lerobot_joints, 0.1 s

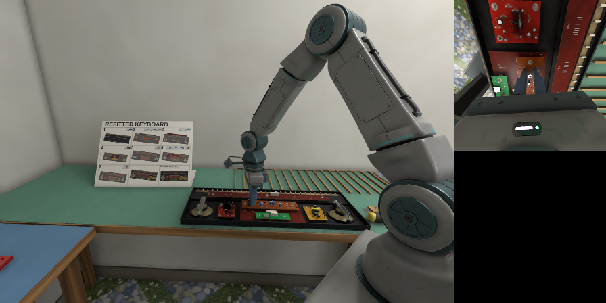R joints 17 33 11 117 -14 32 -47, 503 -63 40, -1 -2 -100, 79 -62 0, 15. Torso joints 494. Base. Camera 45 465 445, 71 -63 -30, -66 -75 1
{"j1.pos": 16.7, "j2.pos": 33.1, "j3.pos": 11.2, "j4.pos": 116.5, "j5.pos": -13.7, "j6.pos": 32.0, "j7.pos": -47.4, "grip.pos": 13, "t1.pos": 494.1, "forward.pos": 0.0, "left.pos": 0.0, "turn_left.pos": 0.0}

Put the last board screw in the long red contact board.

{"j1.pos": 17.3, "j2.pos": 31.5, "j3.pos": 11.8, "j4.pos": 116.7, "j5.pos": -13.2, "j6.pos": 33.4, "j7.pos": -47.9, "grip.pos": 13, "t1.pos": 494.2, "forward.pos": 0.1, "left.pos": 0.0, "turn_left.pos": 0.0}
